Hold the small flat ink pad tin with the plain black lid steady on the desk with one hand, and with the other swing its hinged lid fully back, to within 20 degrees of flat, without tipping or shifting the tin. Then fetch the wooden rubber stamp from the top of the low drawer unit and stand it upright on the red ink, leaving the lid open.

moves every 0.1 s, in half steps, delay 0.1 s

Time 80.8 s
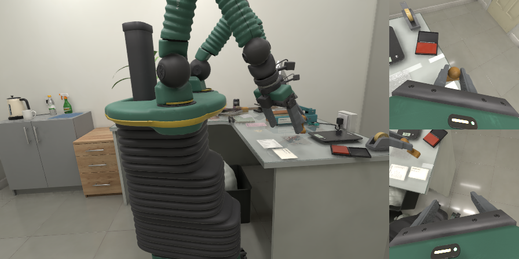C515 R571550421542588521545500410090e500424418 L617562484547580462437500422030e551437517

hold
hold
hold
L516502503
L537510507500502500500
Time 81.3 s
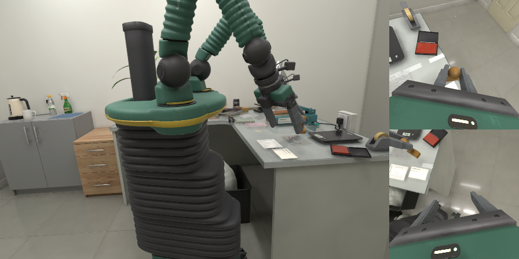C515 R571550421542588521545500410090e500424418 L617562484547580462437500422030e551437517

L563518510
L579522514500504500500
L585522515
L587520515498504498500
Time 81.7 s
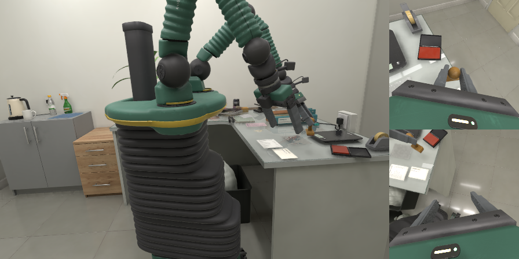C515 R571550421542588521545500410090e500424418 L632567486545580461435500424030e563446524

L589520514498504498500
L589520515
L589522515500502498500
L586522511500504498500
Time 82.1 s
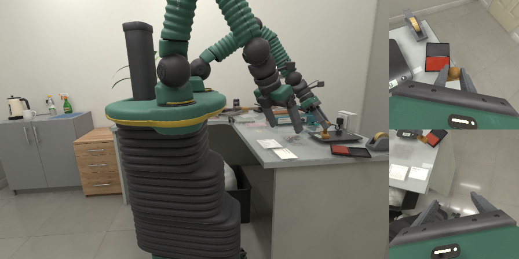C515 R571550422542588521545500410090e500424418 L649572489545580460433500425030e570456528

L574526508500504500500
L558530507
L534536505
L514540503
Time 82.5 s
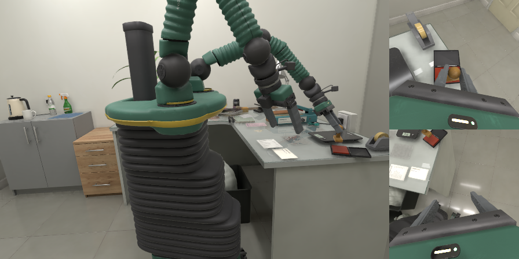C515 R571550421542588521545500410090e500424418 L666579491543580459431499427030e579473522

L502534500500500498500
L498526500
L496516499
L496508499
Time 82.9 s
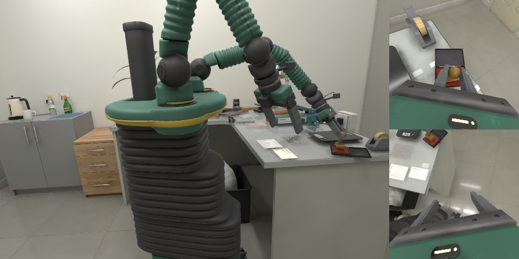C515 R571550421542588521545500410090e500424418 L667587492543580459431500427030e580479523

L498502500
hold
hold
hold
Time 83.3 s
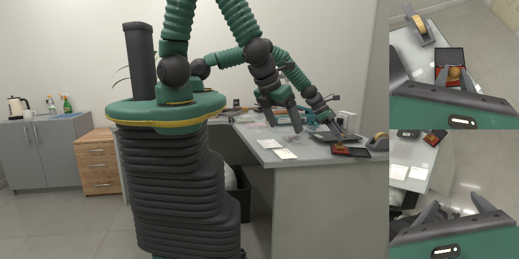C515 R571550421542588521545500410090e500424418 L667588491544580459431500427030e581479523

L498500500500500500530
hold
hold
hold
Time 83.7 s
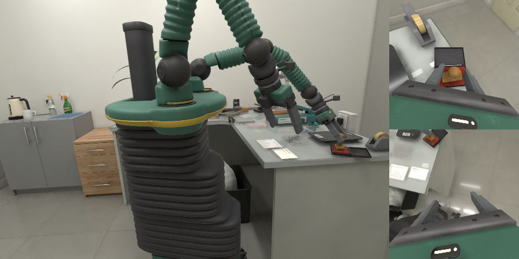C515 R571550421542588521545500410090e500424418 L667588491544580459431500427059e581479523

hold
hold
L495490503
L490482508
L483468515
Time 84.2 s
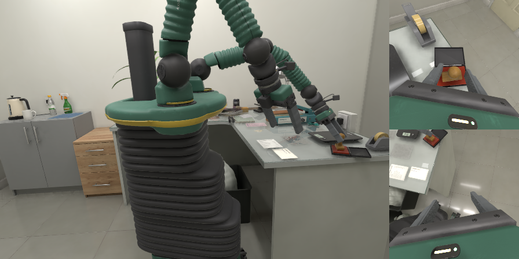C515 R571550421542588521545500410090e500424418 L667587492544580459431500427060e580479523

L475454522
L473444525
L471438523
L473432523
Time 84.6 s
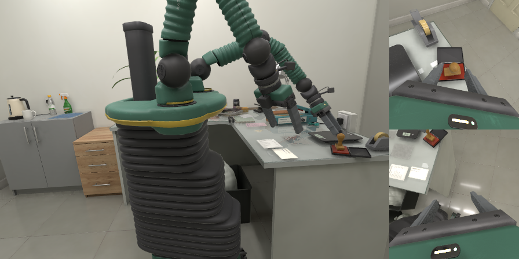C515 R571550421542588521545500410090e500424418 L661576497544580459432500427060e576466527

L473426523
L475432522
L481444515
L488464510
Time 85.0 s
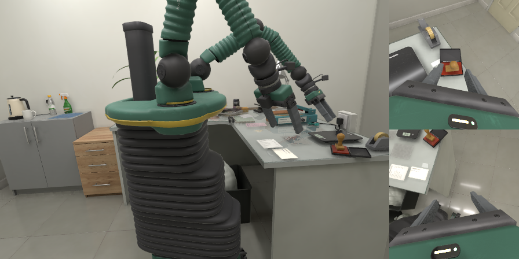C515 R571550421542588521545500410090e500424418 L657564501544580459432500427060e571456528

L493484503
hold
hold
hold
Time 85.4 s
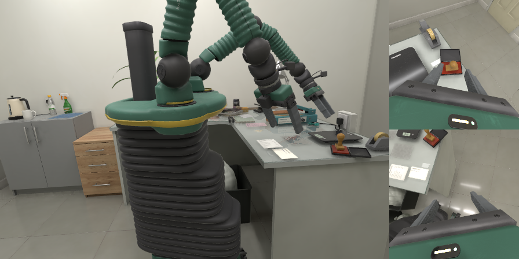C515 R571550421542588521545500410090e500424418 L656561502544580459431500427060e568453528

hold
hold
hold
hold
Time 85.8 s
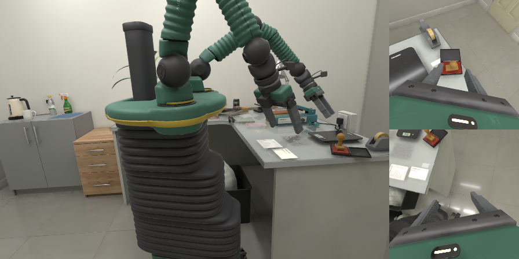C515 R571550421542588521545500410090e500424418 L656561502544580459431500427060e568453528

hold
hold
hold
hold
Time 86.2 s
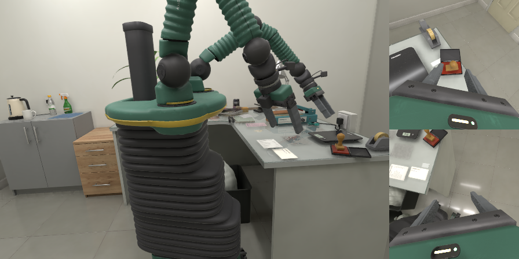C515 R571550421542588521545500410090e500424418 L656561502544580459431500427060e568453528

done
